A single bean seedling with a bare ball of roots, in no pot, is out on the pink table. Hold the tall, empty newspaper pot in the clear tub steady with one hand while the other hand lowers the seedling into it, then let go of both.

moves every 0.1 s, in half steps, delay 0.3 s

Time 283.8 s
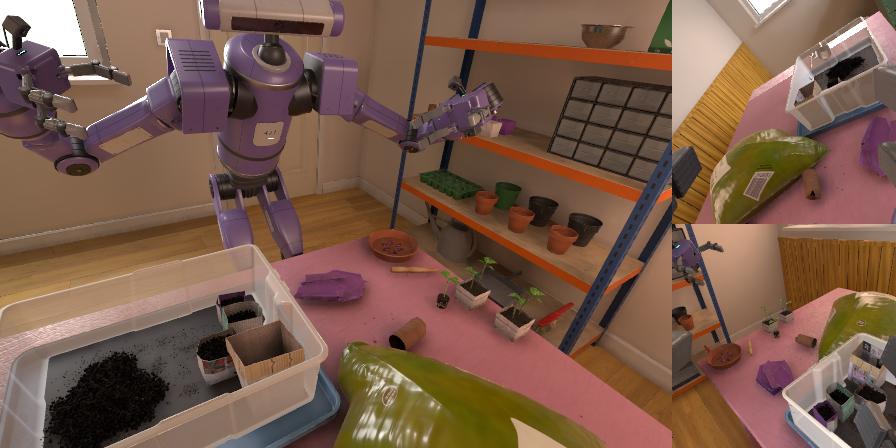C529 R399535413597522488481534408128e330585475 L564549454435518426437543565128e574584564

hold
Re508512488
Re523528468
Re532536455
Re535538452
Re535532449
Re538528446
Re540526446
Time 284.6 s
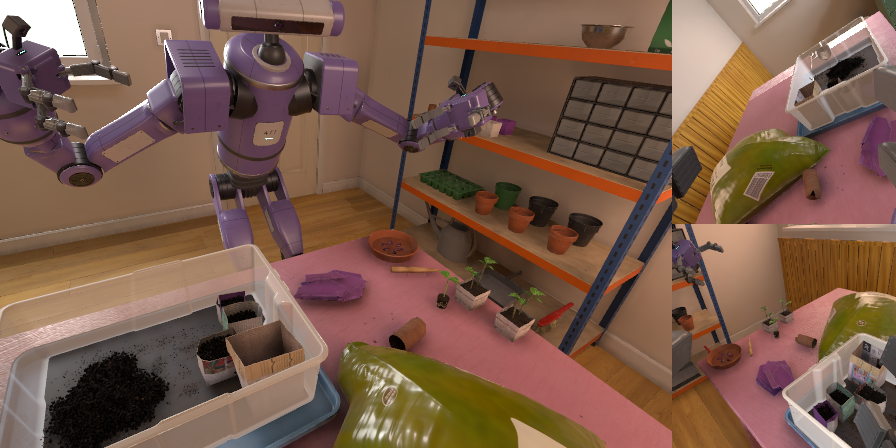C529 R399535413597522488481534408128e336593466 L564549454435518426437543565128e574584564

R504502496501500501460e536520453
R518512487503502506460e520508471
R532520476502504509460
R548528467504504513500
R558536457506506516460
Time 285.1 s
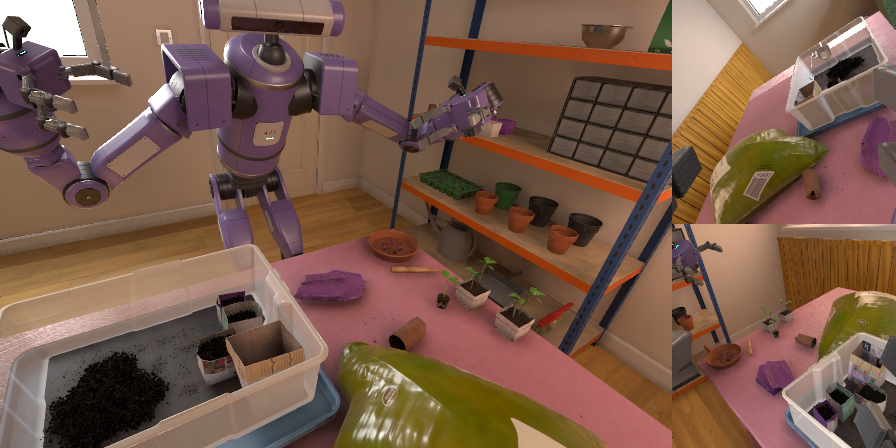C529 R401536412596524487479535409128e345599454 L564549454435518426437543565128e574584564

R567544452506508519460
R573546449508510520460
R576546449508510520460
R578546452508510520460e500472465
R582546457508510520460
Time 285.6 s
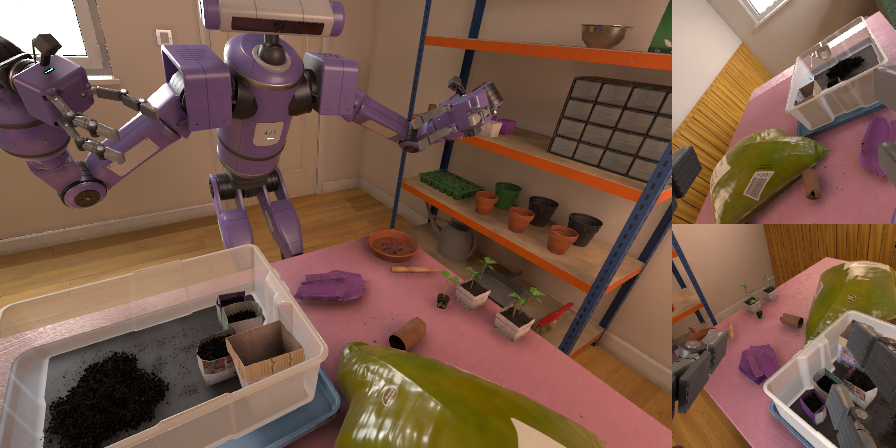C529 R418547400591539484469536412088e345595449 L564549454435518426437543565128e574584564

R584546461506510519475
R585544465506508519500
R588542471506508519500
R589542475506510519500
R593540483508508517500
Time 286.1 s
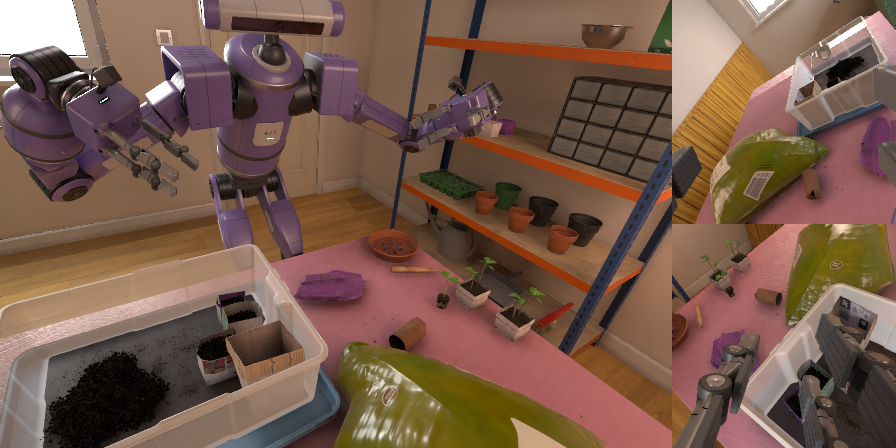C529 R440559388580557481456535417041e345584437 L564549454435518426437543565128e574584564

R595538488506508516500e535430429
R595536491505508514500e548434428
R593532498505508514500e560442429
R592530502505506514500e578464428
R593530507507506513500e599496431
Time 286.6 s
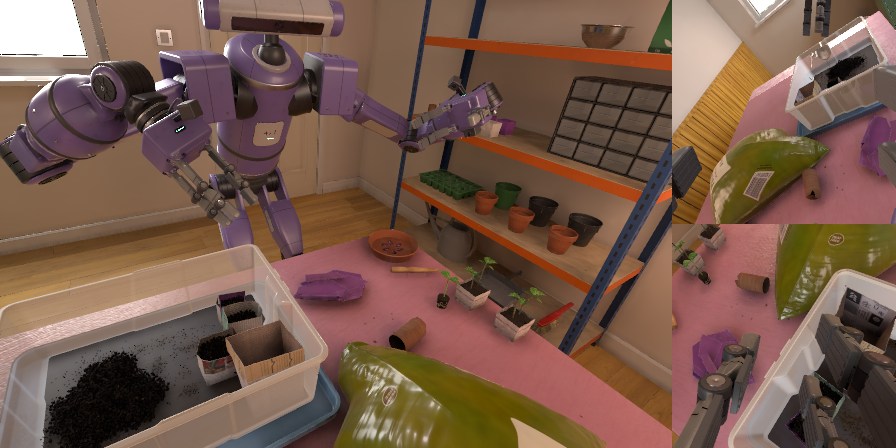C529 R466571384567571480444532423041e353565419 L564549454435518426437543565128e574584564

R597532511507506513500
R600530514505506512500
R598528518504506513500
R598528524505506514500
R599528525507506513500e627504473
